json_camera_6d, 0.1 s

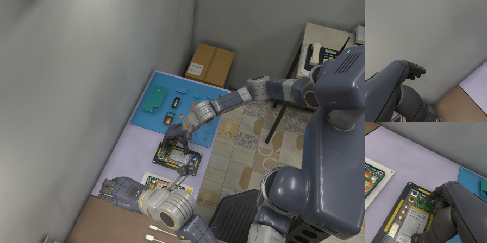R -31 114 1324, 2 78 63, -94 -20 27, 49, tips 15 3 124, 14 91 126, 6 43 74, -10 40 66, -22 39 59. L -154 206 901, -26 42 87, 84 55 -1, 96, tips 15 12 123, 21 -106 124, 4 -106 125, -12 -107 122, -28 -104 102. Base. Camera 2029, 4 -55 -84
{"right": {"position": [-0.031, 0.114, 1.324], "rotation": [-0.333, 0.598, -0.729, -0.943, -0.199, 0.268], "gripper": 0.049, "thumb": [0.015, 0.003, 0.124], "index": [0.014, 0.091, 0.126], "middle": [0.006, 0.043, 0.074], "ring": [-0.010, 0.040, 0.066], "little": [-0.022, 0.039, 0.059]}, "left": {"position": [-0.154, 0.206, 0.901], "rotation": [0.479, -0.725, 0.495, 0.838, 0.546, -0.011], "gripper": 0.096, "thumb": [0.015, 0.012, 0.123], "index": [0.021, -0.106, 0.124], "middle": [0.004, -0.106, 0.125], "ring": [-0.012, -0.107, 0.122], "little": [-0.028, -0.104, 0.102]}, "base": [0.000, 0.000, 0.000]}

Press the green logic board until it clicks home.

{"right": {"position": [-0.023, 0.125, 1.320], "rotation": [-0.334, 0.598, -0.729, -0.942, -0.196, 0.271], "gripper": 0.049, "thumb": [0.015, 0.003, 0.124], "index": [0.015, 0.090, 0.125], "middle": [0.006, 0.043, 0.074], "ring": [-0.010, 0.040, 0.065], "little": [-0.021, 0.039, 0.060]}, "left": {"position": [-0.153, 0.206, 0.900], "rotation": [0.479, -0.725, 0.495, 0.838, 0.546, -0.011], "gripper": 0.096, "thumb": [0.015, 0.012, 0.123], "index": [0.021, -0.106, 0.124], "middle": [0.004, -0.106, 0.125], "ring": [-0.012, -0.107, 0.122], "little": [-0.028, -0.104, 0.102]}, "base": [0.000, 0.000, 0.000]}
